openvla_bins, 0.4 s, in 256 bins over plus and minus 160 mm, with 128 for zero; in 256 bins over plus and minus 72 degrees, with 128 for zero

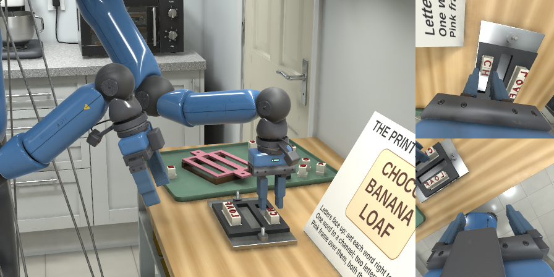R -100 98 1359, 34 91 25, -12 30 -95, 94. L 139 141 1531, 0 95 30, -98 7 -21, 28. Base. Camera 661, 0 -95 -31

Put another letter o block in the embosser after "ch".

128 128 128 128 128 128 255 145 110 173 128 131 129 76 128 128 128
